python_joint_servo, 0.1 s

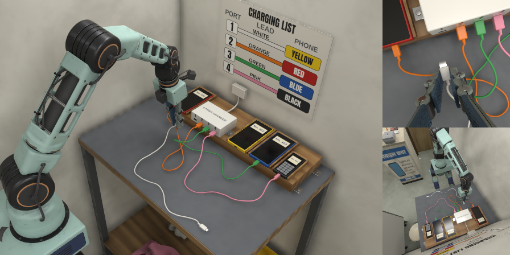R joints 14 32 26 98 -22 44 24, 582 51 934, 18 0 -98, -2 -100 0, 15. Torso joints 326. Base. Camera -196 -740 1843, 56 52 -65, 69 -72 2
arm.servo_j([0.243, 0.559, 0.462, 1.713, -0.386, 0.775, 0.418])
arm.gripper.move(0.015)
torso.move(0.326)
base.move(0.000, 0.000, 0.000)

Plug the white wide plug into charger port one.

arm.servo_j([0.243, 0.558, 0.462, 1.714, -0.387, 0.775, 0.416])
arm.gripper.move(0.000)
